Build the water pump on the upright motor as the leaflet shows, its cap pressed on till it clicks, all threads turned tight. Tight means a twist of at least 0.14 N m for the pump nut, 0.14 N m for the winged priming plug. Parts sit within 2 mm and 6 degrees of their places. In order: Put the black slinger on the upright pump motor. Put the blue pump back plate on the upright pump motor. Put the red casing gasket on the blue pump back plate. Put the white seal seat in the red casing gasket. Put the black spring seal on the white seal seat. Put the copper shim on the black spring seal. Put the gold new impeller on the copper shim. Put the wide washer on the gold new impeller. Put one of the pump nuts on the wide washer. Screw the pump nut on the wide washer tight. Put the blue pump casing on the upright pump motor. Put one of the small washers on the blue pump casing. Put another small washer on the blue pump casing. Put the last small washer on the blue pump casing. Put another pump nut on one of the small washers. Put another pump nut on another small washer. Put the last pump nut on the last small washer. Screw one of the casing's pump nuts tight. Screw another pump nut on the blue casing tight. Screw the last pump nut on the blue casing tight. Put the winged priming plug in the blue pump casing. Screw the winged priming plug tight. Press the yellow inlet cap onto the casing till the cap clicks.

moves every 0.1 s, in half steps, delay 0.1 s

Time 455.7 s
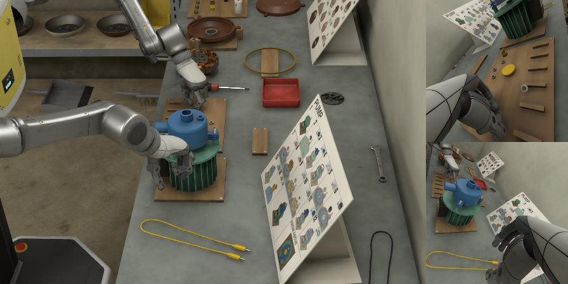C536 R463756564501600500574500567044t514521634i525580635m506581635r489543571e371683505 L468813725500600499433501574000t518460622i519436623m507453576r489457568e395717794

Lt500494498m500500497r500500497
hold
Lt500494498m500500497r500499497
L496496500
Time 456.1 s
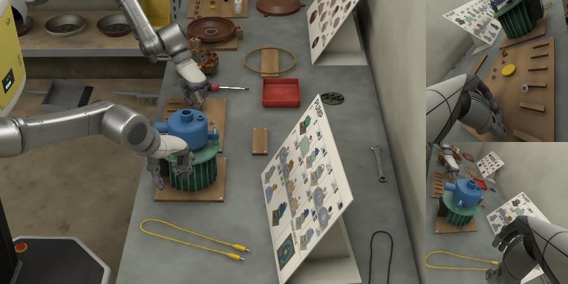C536 R463756564501600500574500567044t514521634i525580635m506581635r489543571e371683505 L468813725500600499433501574000t518460622i519436623m507453573r489456565e395717794

L496488500t500494498m500500497r500499497
L498482500t500494498m500500497r500499497
L498476500
L498470500m500499498r500499499e506470500
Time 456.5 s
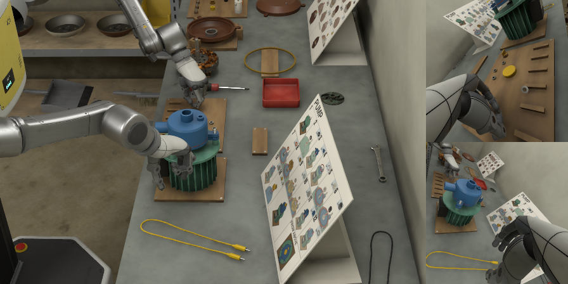C536 R463756564501600500574500567044t514521634i525580635m506581635r489543571e371683505 L468810725500600499433501574000t518460623i519436624m507453570r489455561e395715795

L498462496e508470498
L498454482502500500500
L493448464502498500500
L493440444502496500500
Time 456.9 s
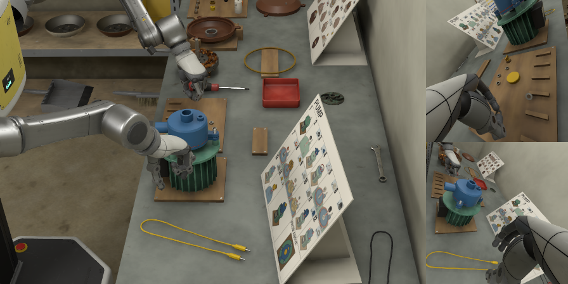C536 R463756564501600500574500567044t514521634i525580635m506581635r489543571e371683505 L468802722500600500433500574000t518460623i519436624m507452568r489454561e395710795

L493428428502494498500
L491424420502494498500
L491422418502494498500
L491424418502496498500
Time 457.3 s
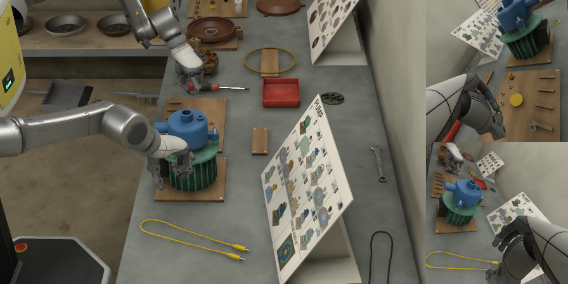C536 R463756564501600500574500567044t514521634i525580635m506581635r489543571e371683505 L466788708501600502430500571000t518460623i519436624m507452568r489454561e399709792

L491424418502496498500
L491424418502494498500e553484461
L491422420502494498500e555480457
L493422420502494498500e559476451
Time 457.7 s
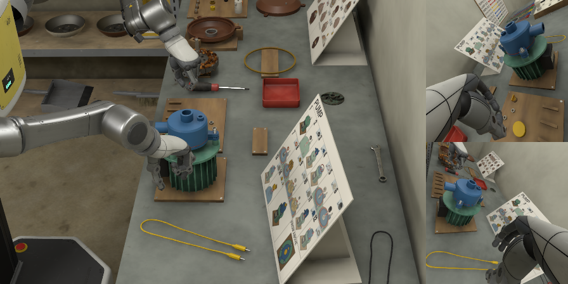C536 R463756564501600500574500567044t514521634i525580635m506581635r489543571e371683505 L465770688503600504427500568000t518460623i519436624m507452568r489454561e410706785

L491424420502494498500e559472443
L491426416502494498500e563476437
L491434414504494498500e565478429
L490448406504494498500e569482413
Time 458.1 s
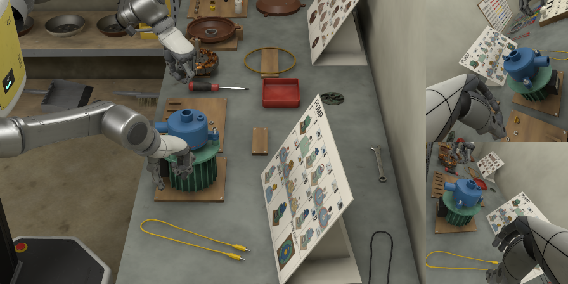C536 R463756564501600500574500567044t514521634i525580635m506581635r489543571e371683505 L464754671504600506423500564000t518460623i519436624m507452568r489454561e422700772

L488466398502496498500e566492401
L488480392502496496500e564498397
L488496392502494496500e558506389
L488500392502494496500e550510381
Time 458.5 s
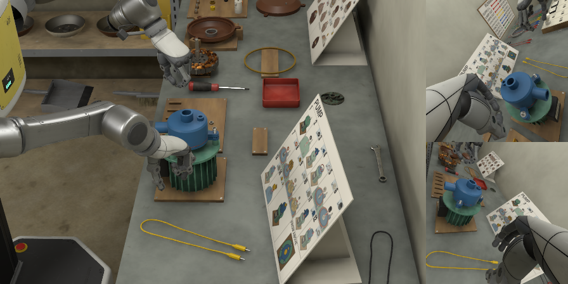C536 R463756564501600500574500567044t514521634i525580635m506581635r489543571e371683505 L462750648506600508421500561000t518460623i519436624m507452568r489454561e436699750

L488502392502494498500e542510381
L488502392502494498500e534504381
L488510398502494496500e524504386
L491538422502494496500
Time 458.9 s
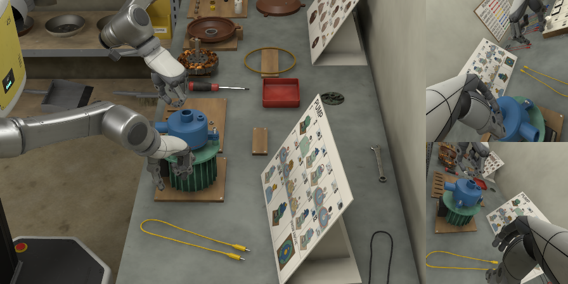C536 R463756564501600500574500567044t514521634i525580635m506581635r489543571e370683505 L460751628506599510419499558000t518460623i519436624m507452568r489454561e443700725

L493566452
L498564482500496498500
L498550500
L498524504
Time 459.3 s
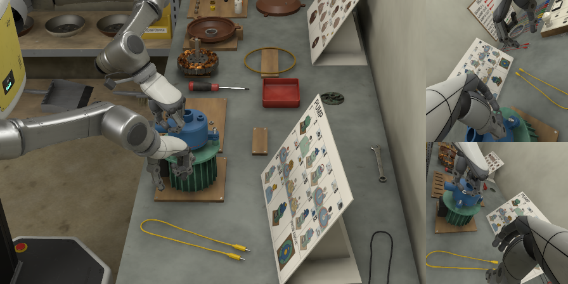C536 R463756564501600500574500567044t514521634i525580635m506581635r489543571e370683505 L460764619507599512416499555000t518460623i519436624m507452568r489454561e444708716

hold
hold
hold
hold
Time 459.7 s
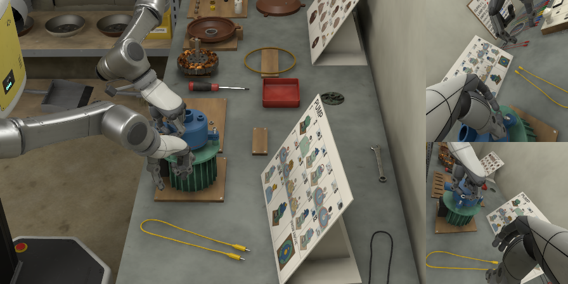C536 R463756564501600500574500567044t514521634i525580635m506581635r489543571e370683505 L459765618507599512416499555000t518460623i519436624m507452568r489454561e444709716

L498500504
L498506504498500498500
L496514504496500494500
L496522504496500492500t500494498m500499499r500499499
